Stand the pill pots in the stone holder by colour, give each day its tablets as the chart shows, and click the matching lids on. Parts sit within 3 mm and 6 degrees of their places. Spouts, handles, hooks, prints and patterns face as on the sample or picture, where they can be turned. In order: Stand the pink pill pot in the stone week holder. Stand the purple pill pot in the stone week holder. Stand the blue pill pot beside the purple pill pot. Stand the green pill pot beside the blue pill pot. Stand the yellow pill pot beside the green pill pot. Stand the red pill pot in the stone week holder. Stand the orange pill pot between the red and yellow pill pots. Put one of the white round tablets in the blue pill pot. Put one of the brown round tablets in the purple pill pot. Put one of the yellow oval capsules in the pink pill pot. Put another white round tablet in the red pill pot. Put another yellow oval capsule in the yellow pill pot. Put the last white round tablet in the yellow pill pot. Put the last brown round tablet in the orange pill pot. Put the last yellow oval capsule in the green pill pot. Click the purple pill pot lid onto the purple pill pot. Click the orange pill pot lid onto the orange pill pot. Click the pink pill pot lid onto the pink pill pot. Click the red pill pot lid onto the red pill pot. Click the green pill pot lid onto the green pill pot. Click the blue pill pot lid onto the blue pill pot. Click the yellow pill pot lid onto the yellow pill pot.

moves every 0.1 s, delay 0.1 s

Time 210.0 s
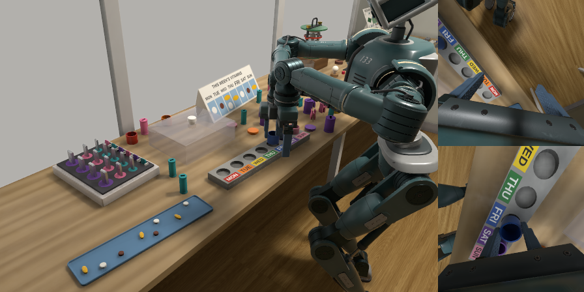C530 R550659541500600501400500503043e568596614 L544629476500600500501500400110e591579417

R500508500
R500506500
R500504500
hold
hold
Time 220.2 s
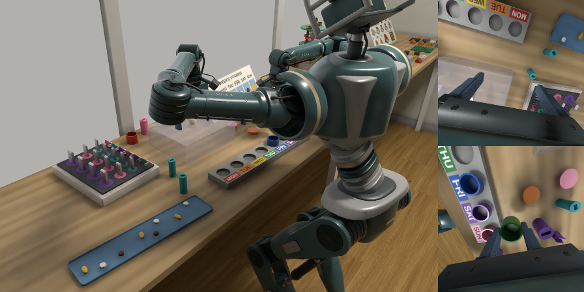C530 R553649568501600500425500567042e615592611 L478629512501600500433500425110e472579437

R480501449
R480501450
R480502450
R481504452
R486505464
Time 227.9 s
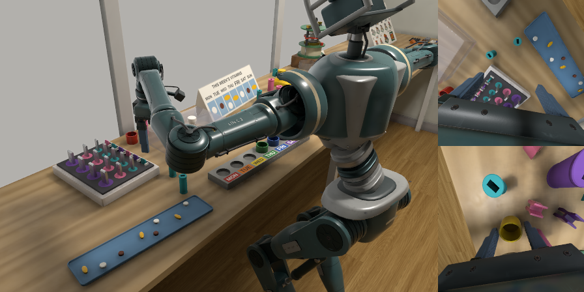C530 R631666627500600500415500553054e692595586 L451629481500600500480500402110e483597416

hold
hold
hold
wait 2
R500486500
R499470499
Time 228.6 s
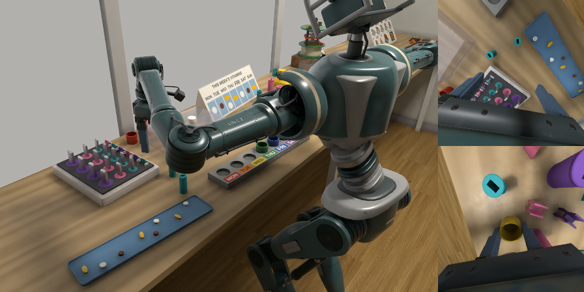C530 R631666627500600500415500553043e692595586 L451629481500600500480500402110e483597416

R496457496
R490452491
R479462479
R468477468500500500500
R462491462
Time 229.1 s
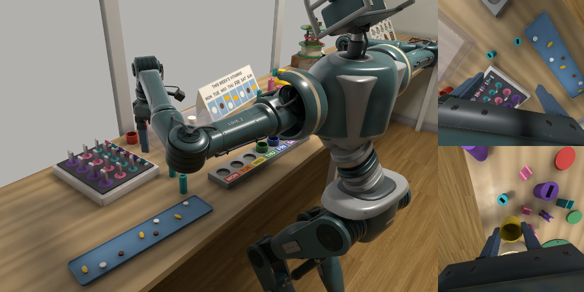C530 R625645620500600500415500553043e692594586 L452629481500600500480500402110e483597416

R460498460
R460500459
R460500459e471499525 Le499500500
R460501460500500501500
R460500460
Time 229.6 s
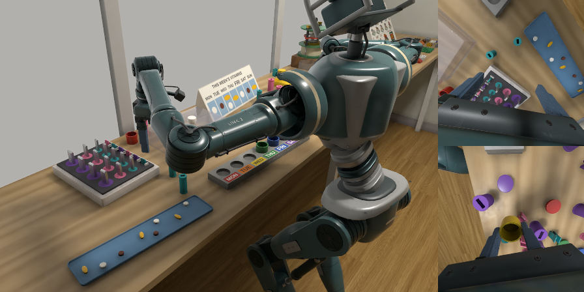C530 R604644599501600500415500552043e681594597 L451629481500600500480500402110e483597416

R460500459
R460500459
R459500459e439498522
R459500459e434496516 Le500498499
R460500459e432497510
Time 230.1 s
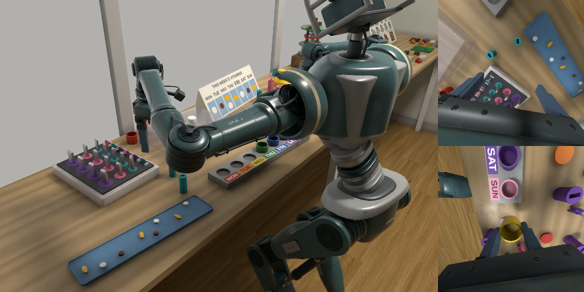C530 R583644576500600501415500552043e652594611 L451629481500600500480500402110e483597416

R460500459e432498504
R460500459e433498498
R460500459e434497491
R460500459
R461500459
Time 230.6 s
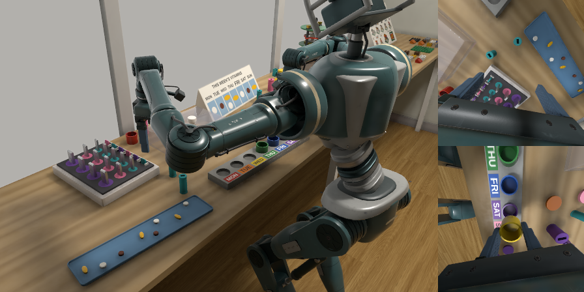C530 R562644554501600500415500553043e615592611 L451629481500600500480500402110e483597416

R461500459
R460500459
R460501459
R460503459
R461507461
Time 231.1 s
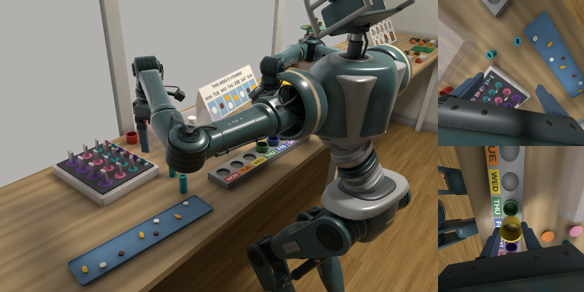C530 R541644532501600500415501553043e585592596 L451629481500600500480500402110e483597416

R464512463
R475515474500499501500
R486515486
R494511495
R497506498
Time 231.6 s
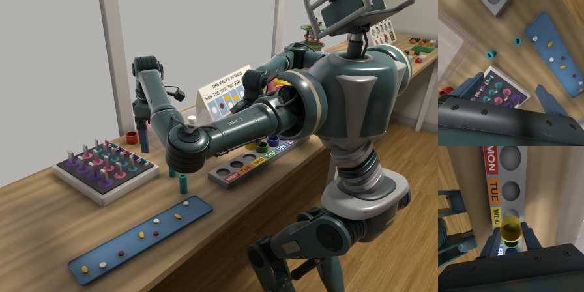C530 R528651518501600500415500552043e570594580 L451629481500600500480500402110e483597416

R498502500
R499501500
hold
hold
hold
R501508501
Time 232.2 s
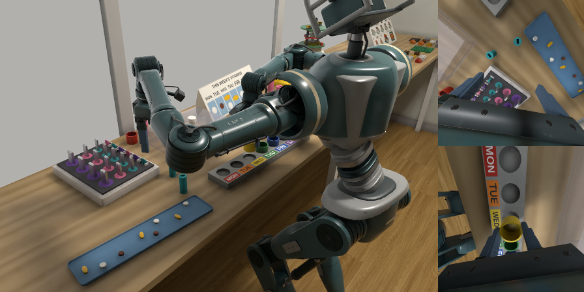C530 R527652517500600500415500552043e569595579 L451629481500600500480500402110e483597416

R501515501
R500518500
R500516500
R500514500
R500511500
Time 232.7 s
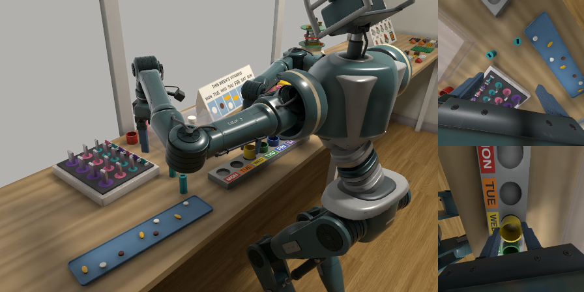C530 R527660518500600500415500552043e569598579 L451629481500600500480500402110e483597416

R500509500500500499500
R500507500
hold
hold
R500501500500500500511
R500500500
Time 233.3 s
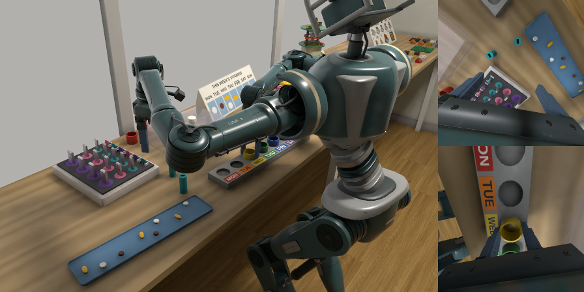C530 R527663518501600500415501552043e569601579 L452629481500600500480500402110e483597416

hold
hold
hold
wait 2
R500487500 L495503511501499501460
R500473500 L489506523501499502460
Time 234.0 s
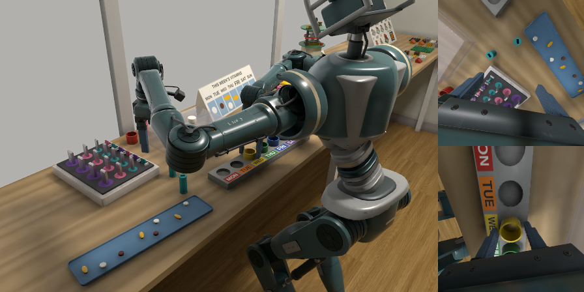C530 R527663518501600500415501552054e569601579 L451629481500600500480500402110e483597416

R503460504 L484509534500498504460
R508454508 L480511541501497505460
R516456516 L478512545501497506464
R522463523500500500500 L478512545501497506500e484479536
R529472530 L478511546502497506500e486481538
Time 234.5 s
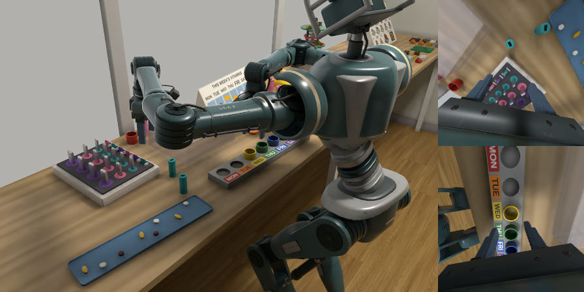C530 R531643521501600500415501552054e572590583 L442634499493600501484500401072e475588429

R533481534500500500500 L477510546502497506500e488483541
R536489537 L478512545501497506500
R537495538 L477512546501497507500
R537499538 L477512545501497507500
R537501538500500500500 L478512545501497506500
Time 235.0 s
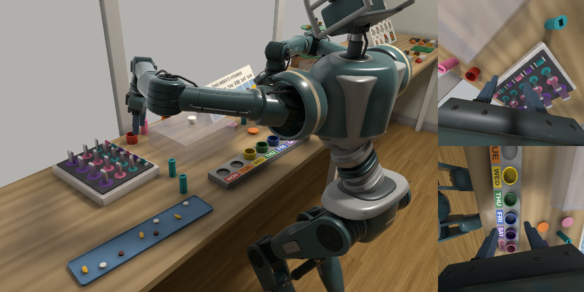C530 R548633540500600500415500552054e591587600 L430640523482598502489499401054e468580452

R537501538 L478514545501497506500
R537501538 L478516545501497507500
R536503538 L478519542501497507500
R535504536 L480521538501497506500
R527506528 L486520526501497504500
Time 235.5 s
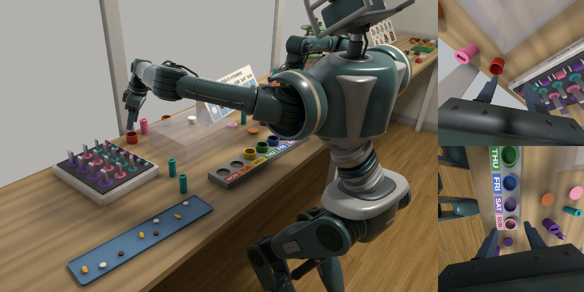C530 R567634560499600500415499552054e621590612 L419648546471596501494499400054e468583479

R518507518 L493516514501498503500
R508505508 L496510505
L498506502
L499502501500500501500
R500500500
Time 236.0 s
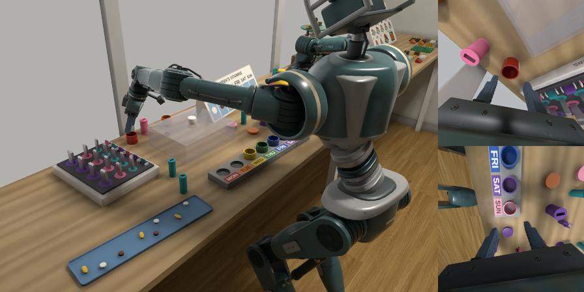C530 R576636569500600500414500552054e635593613 L415656554466594501497500400054e470588489

hold
hold
hold
L501507502
L502514504
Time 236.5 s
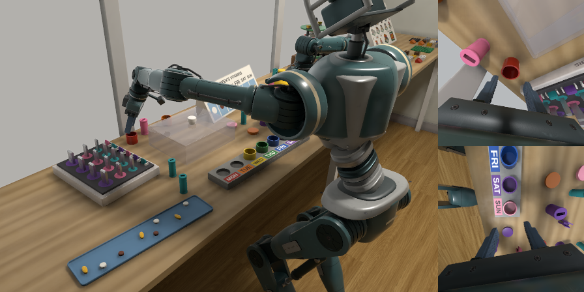C530 R576636569500600500415500552054e635593613 L415656554466594501497500400054e470588490

L502519504
L501520502
L500516501
L500510500
L500504500
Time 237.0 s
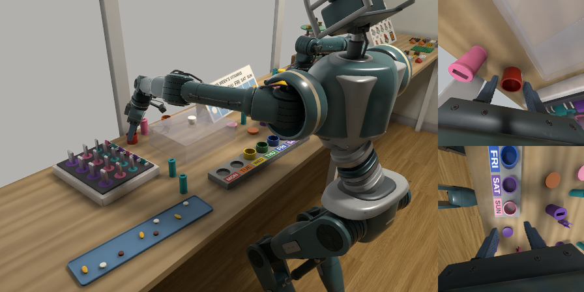C530 R576636569500600500415500552054e635593613 L415665556466594501497500400054e471593492

hold
hold
L500500500500500500478
hold
hold
hold
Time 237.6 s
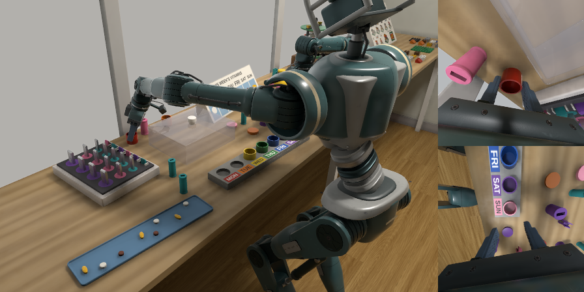C530 R576636569500600500415500552054e635593613 L415665555466594501497500400044e471594492

hold
hold
L500486500
L500471500
L502456499500497500500e500474495
L505450496500494500500
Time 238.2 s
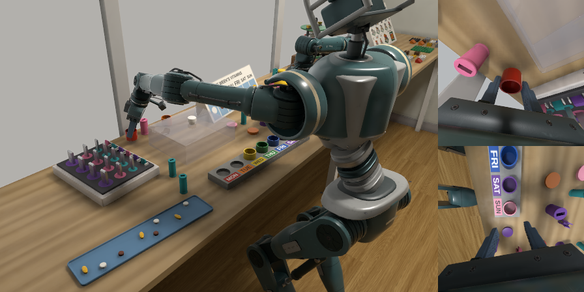C530 R576636569500600500415500552054e635593613 L415660555466594501497500400043e471591491

L516452488500489499500
L527462480500485499500
L537478473499484500500
L544492468499483500500
L547499466499483499500
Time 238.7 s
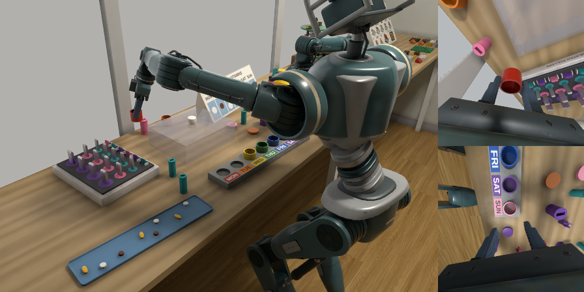C530 R576636569500600500415500552054e635593613 L426638548466594494518501402043e470576481

L547501466500483499500
L548501466499483499500
L548501466499483499500e501494477
L548501466499483499500
L548501466499482499500
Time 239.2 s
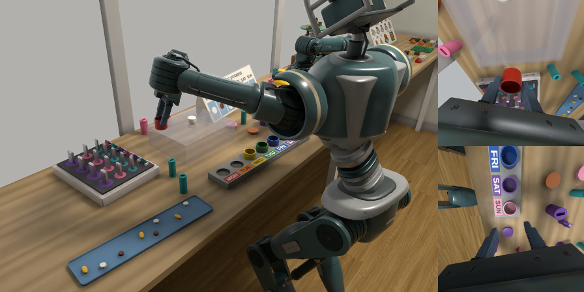C530 R576636569500600500415500552054e635593613 L451638530469594484547501412043e469573465

L547501466499482499500
L548501466500483500500
L549501466500483500500e502499485
L548502467499483499500
L548504467499483499500
